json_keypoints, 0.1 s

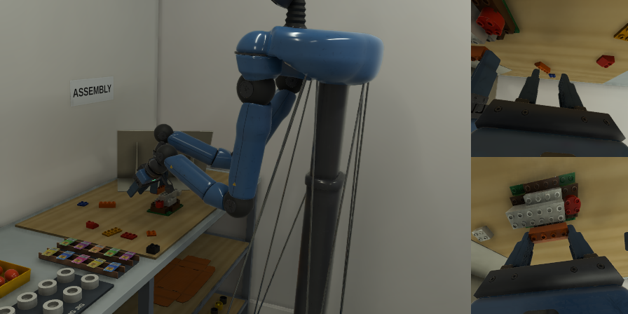R 538 -46 93, 9 0 -100, 1 100 0, 63. L 554 97 118, 65 -16 -74, 24 97 0, 37. Base. Camera -324 1533 690, 32 -92 -25, -94 -34 6
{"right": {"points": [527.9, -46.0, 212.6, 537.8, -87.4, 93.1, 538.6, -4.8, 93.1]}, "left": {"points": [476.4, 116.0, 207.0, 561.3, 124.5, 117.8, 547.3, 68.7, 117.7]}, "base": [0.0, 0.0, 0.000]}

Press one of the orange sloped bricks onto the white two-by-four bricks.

{"right": {"points": [526.6, -46.6, 202.3, 536.7, -83.0, 82.8, 537.4, -10.3, 82.8]}}
